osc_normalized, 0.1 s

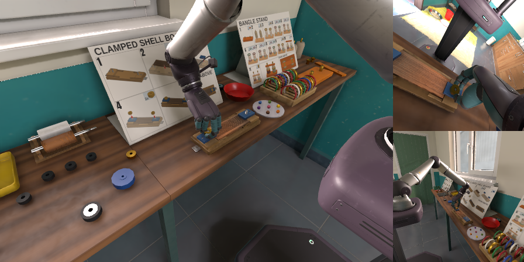R 467 121 52, 0 0 -100, -100 2 0, 15, tips 10 31 123, 24 64 125, 6 59 123, -10 43 56, -22 42 51. Base. Camera 126 452 446, 59 -50 -64, -63 -77 2

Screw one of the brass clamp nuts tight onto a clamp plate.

[0.000, 0.000, 0.000, 0.000, 0.000, 0.000, 0.99, -0.028, -0.046, 0.017, -0.002, 0.022, 0.004, 0.000, 0.000, 0.000, 0.000, 0.000, 0.000, 0.000, 0.000, 0.000, 0.000, 0.000, 0.000]
